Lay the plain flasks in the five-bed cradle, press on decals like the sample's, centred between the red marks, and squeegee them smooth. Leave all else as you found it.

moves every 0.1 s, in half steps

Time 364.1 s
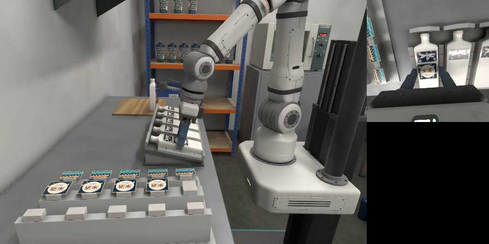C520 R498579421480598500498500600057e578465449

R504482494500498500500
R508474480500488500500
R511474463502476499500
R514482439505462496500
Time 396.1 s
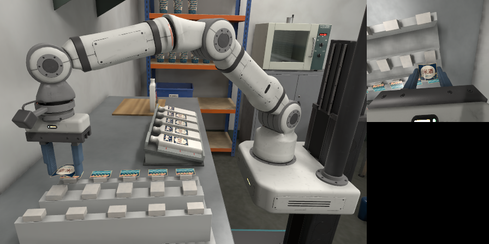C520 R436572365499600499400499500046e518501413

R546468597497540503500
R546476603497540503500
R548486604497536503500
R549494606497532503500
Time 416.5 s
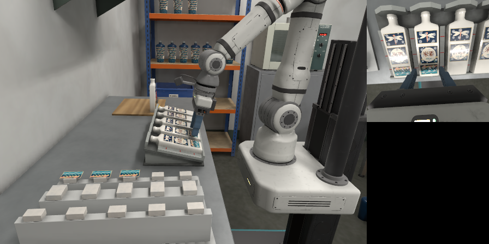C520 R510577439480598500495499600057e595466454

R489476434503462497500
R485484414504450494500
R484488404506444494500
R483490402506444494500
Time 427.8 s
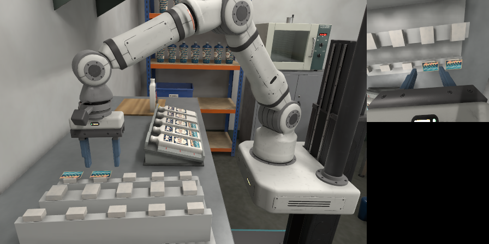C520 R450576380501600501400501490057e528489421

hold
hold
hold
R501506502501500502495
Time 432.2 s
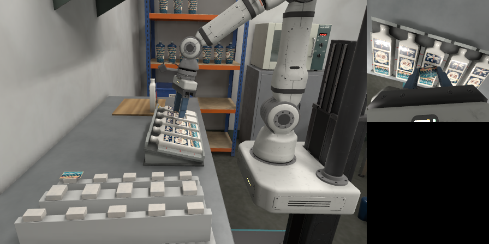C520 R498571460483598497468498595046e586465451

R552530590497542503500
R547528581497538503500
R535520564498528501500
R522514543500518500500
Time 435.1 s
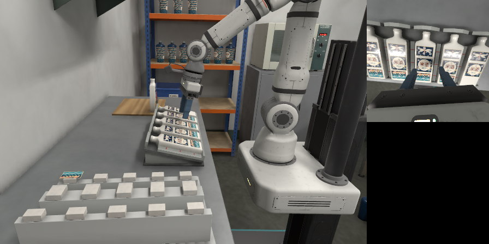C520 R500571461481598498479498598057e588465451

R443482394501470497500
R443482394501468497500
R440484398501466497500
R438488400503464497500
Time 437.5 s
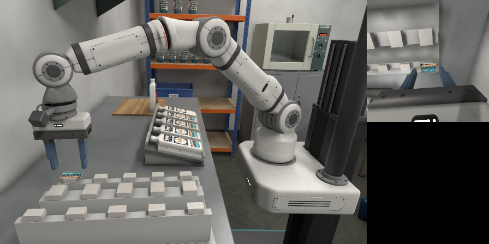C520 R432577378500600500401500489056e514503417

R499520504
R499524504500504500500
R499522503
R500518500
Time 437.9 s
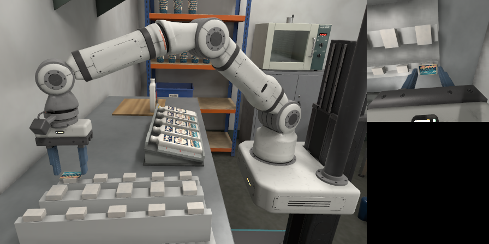C520 R432581379500600500400500492052e514503417

R500512500
R500508500501500502494
hold
R502502499
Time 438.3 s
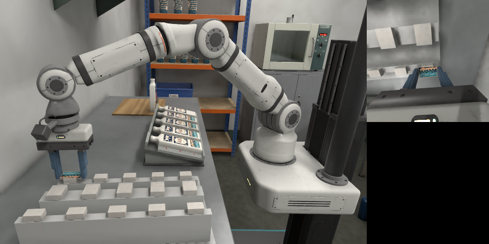C520 R432584379499600500400499492048e514504417

hold
hold
hold
hold
R500498500
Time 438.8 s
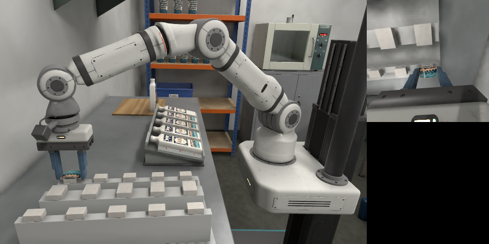C520 R432584379499600500400499492046e514504417

hold
hold
hold
R501490502
R504480507500502500500
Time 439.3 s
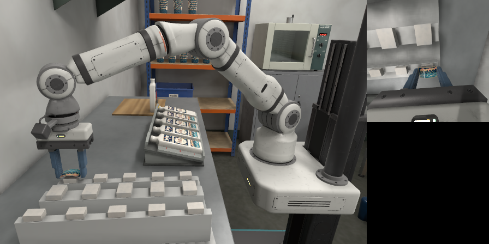C520 R432582379499600500400499492046e514503417

R513468521498508501500
R526462540498516501500
R542460564497526503500
R555464585497532503500
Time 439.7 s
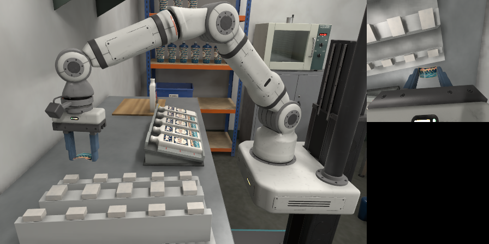C520 R439575389498600498400498507046e521494423

R560466596497536503500
R561468598497538503500
R564470599497538503500
R564468601496538501500
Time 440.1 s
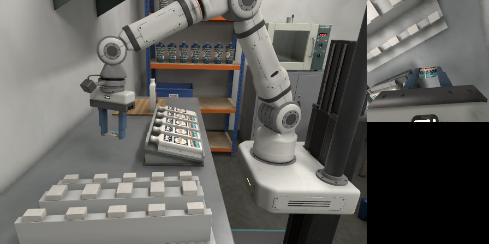C520 R451569408494600496405496531046e537479436

R564468599496540501500
R562470600497540503500
R562472600497538503500
R563478597497538503500
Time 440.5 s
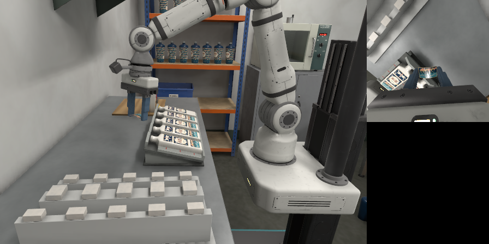C520 R466562432490599495420495560046e554470446

R560490596497538503500
R560502596496536501500
R558514595498536501500
R557522593499536503500
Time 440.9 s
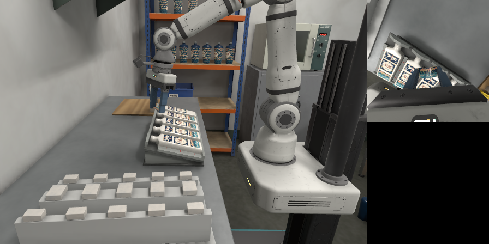C520 R480564452487599495440496580046e569466452

R557524593497536503500
R558524595497536503500
R558526595499536503500
R558526595498534501500
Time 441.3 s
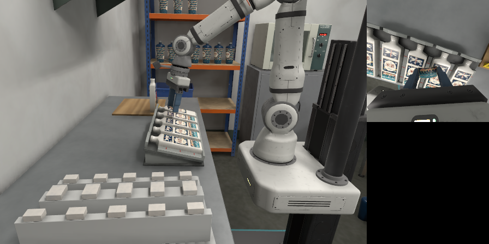C520 R493570472483598496464497593046e578465453

R558526595496534501500
R557524593497536503500
R556524589499534503500
R550522583499532503500
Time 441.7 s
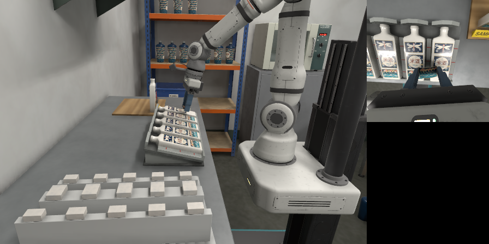C520 R505575492480598498488500599046e582465453

R538518566498524501500
R524512543500516500500
R511506522
hold
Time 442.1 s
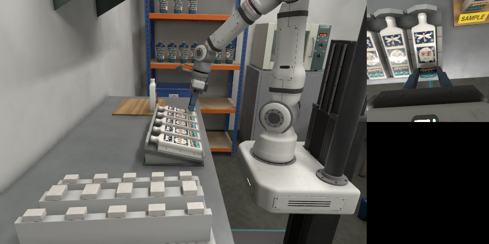C520 R510577499479598500498500600046e581465454

hold
hold
R497504499
R497508499
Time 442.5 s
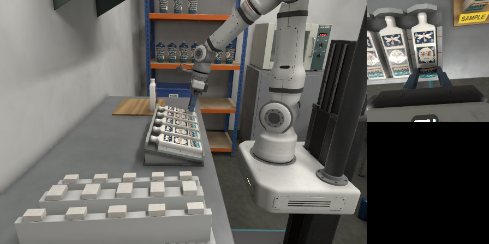C520 R509578499479598500498500600046e581465454

R497514499
R497514499
R497512499
R497508499500500500511
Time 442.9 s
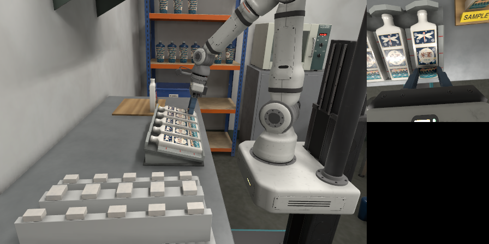C520 R509580499479598500498500600046e579465456

hold
hold
hold
hold
hold
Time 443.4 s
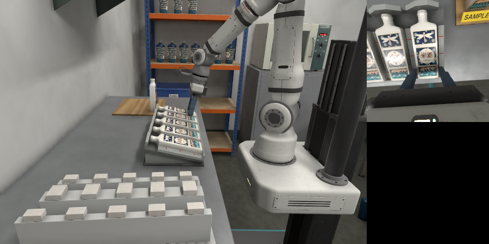C520 R509581499479598500498500600057e578465456

R501492502
R502482506500502500500
R496476520499508498500
R486474540497516499500
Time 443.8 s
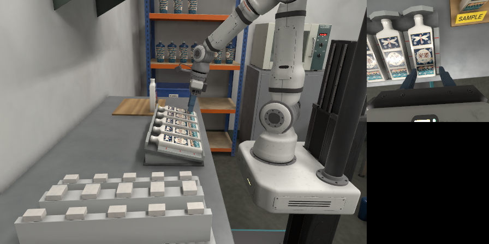C520 R508577502480598500502500600057e579465456

R472478568497528497500
R462482590496536495500
R455488601496540495500
R452490604496542495471
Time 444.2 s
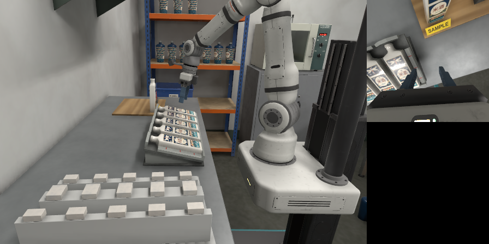C520 R500573521483599502529503596057e570467465

R450492600496544495500
R450494594496546495500
R450494587496548495500
R449494582496548495500
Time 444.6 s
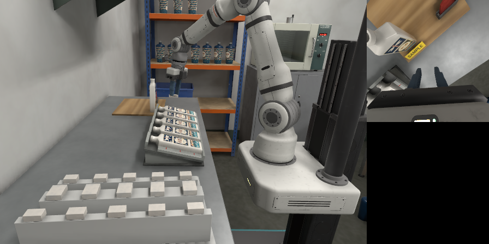C520 R489571541489599503560504580029e557473479

R448496580496548495500
R447496578496550495500
R447496578496550495500
R447496578496548495500
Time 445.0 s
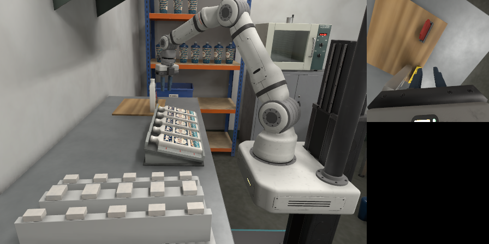C520 R478570558494600503585504553028e544483492

R447496578496548495500
R447496578496548495500
R450496573497546497500
R454496567497542497500
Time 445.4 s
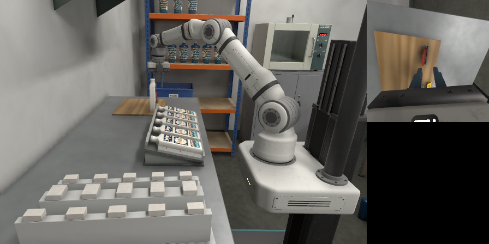C520 R467569575499600500598501520028e532499506

R468496550499532496500
R479498532499520498500
R488496514500510500500
R496498506
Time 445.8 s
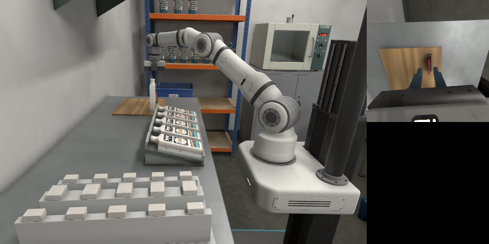C520 R463569581500600500600500506028e526512513

hold
hold
R503508497501502502496
R506522494501506502500
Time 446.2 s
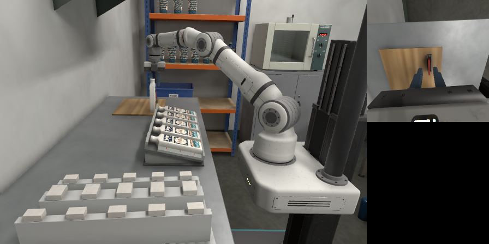C520 R463571580500600500600500505024e526512513

R508534491500508500500
R508540491500508500500
R504542494
R503536497
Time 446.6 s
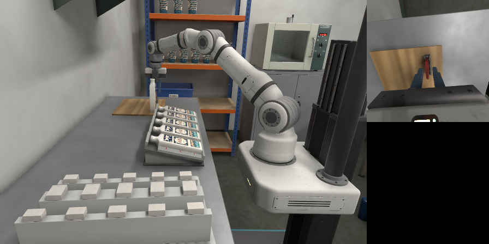C520 R465579579499600500600501501024e527509512

R502530499
R500520500
R500508500
hold
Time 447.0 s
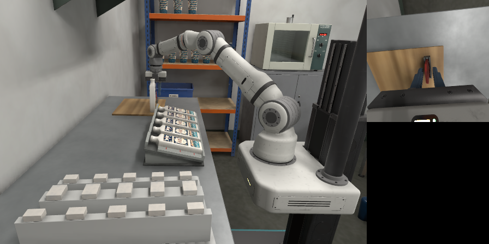C520 R465583579499600500600501501024e527510512

R500500500500500500476
hold
hold
hold
hold
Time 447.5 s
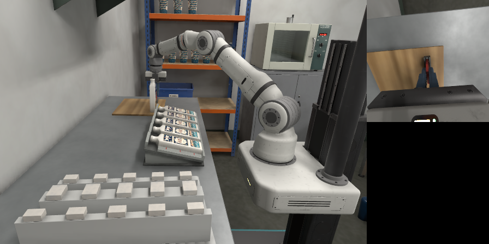C520 R465583579499600500600501501005e527510512

hold
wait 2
R500492500
R500482500
R500464500
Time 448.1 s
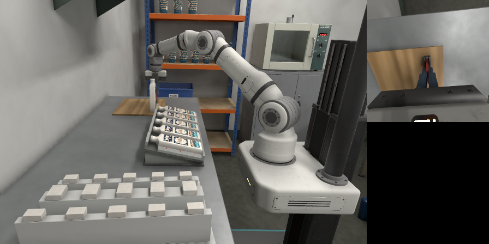C520 R465581579499600500600501501004e527510512

R501446497
R508436485
R515436468
R525448441501500502500
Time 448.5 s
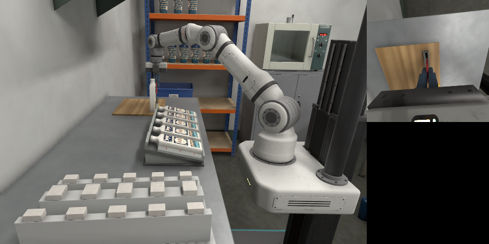C520 R466569576499600500600501501004e530504508

R535462419
R544472402499500503500
R546478395499500503500
R547480392499500503500
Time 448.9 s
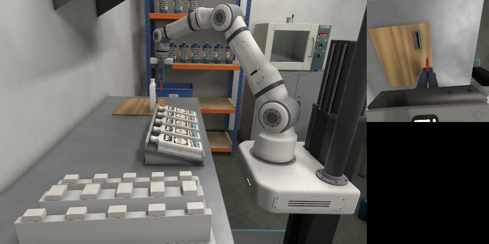C520 R475563556497600500600503501004e541485493

R547478392499500503500
R543482394499500503500
R538486395
R528490397499500503500
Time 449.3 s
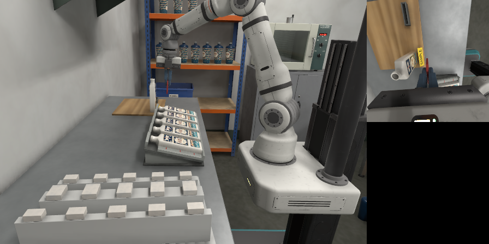C520 R484559533495600501600505501004e554473476

R518496400
R510500402
R505504406
R503506413499500503500
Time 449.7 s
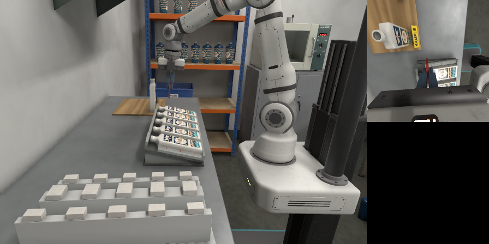C520 R486559511494600501600506501004e563468465

R505510423
R503516444
R500522466
R498520486
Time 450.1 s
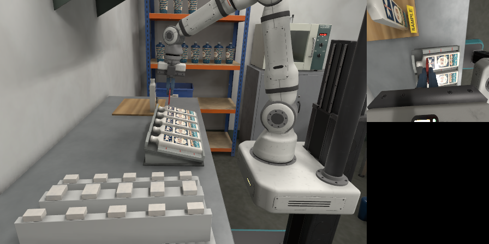C520 R487562499493600500600507501004e567467461

R499514496
R500508500
hold
hold
